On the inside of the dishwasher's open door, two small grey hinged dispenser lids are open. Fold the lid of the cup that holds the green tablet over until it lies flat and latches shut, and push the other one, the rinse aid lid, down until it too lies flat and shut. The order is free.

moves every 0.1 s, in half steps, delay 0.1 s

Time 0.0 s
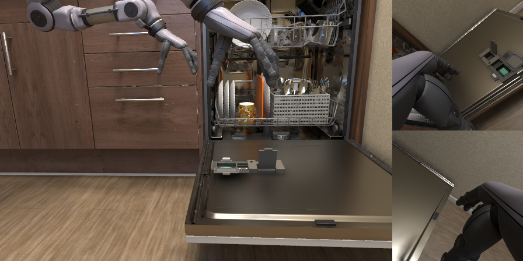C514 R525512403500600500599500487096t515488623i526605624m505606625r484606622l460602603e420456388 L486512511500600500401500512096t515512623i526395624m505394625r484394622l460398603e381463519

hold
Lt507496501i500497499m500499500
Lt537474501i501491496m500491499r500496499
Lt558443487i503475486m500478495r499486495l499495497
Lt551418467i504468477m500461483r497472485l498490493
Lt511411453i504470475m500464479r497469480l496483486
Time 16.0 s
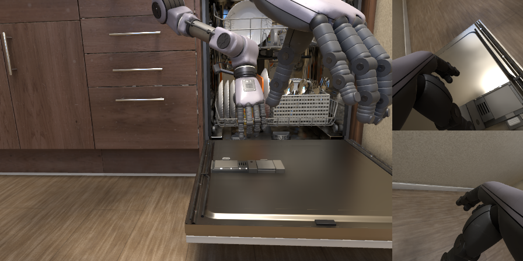C514 R537512334500600500567500425096t515488623i526605624m505606625r484606622l460602603e447456390 L535550468503598522500478598096t515510624i526397625m505400625r484400623l462405607e481460526

hold
hold
Lr500499500
hold
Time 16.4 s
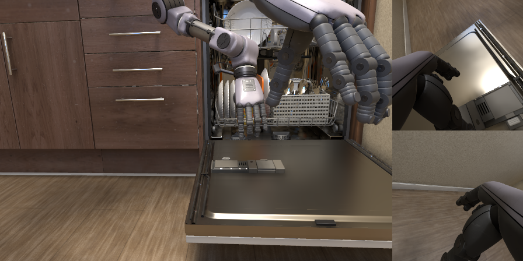C514 R537512334500600500567500425096t515488623i526605624m505606625r484606622l460602603e447456390 L535550468503598522500478598096t515513623i526398626m505394625r484394621l461399604e481460526

hold
hold
hold
hold
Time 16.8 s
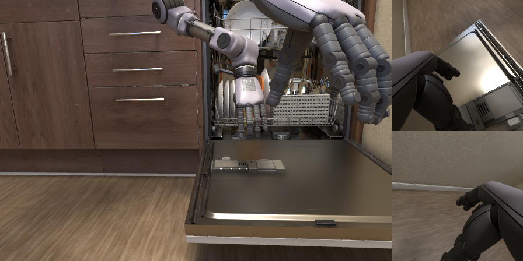C514 R537512334500600500567500425096t515488623i526605624m505606625r484606622l460602603e447456390 L535550468503598522500478598096t515513623i526398626m505394625r484394622l461399604e481460526

hold
hold
hold
hold
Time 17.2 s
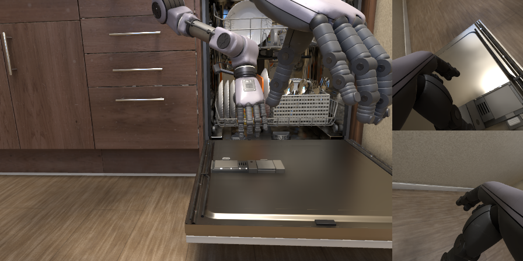C514 R537512334500600500567500425096t515488623i526605624m505606625r484606622l460602603e447456390 L535550468503598522500478598096t515513623i526398626m505394625r484394622l461399604e481460526

done
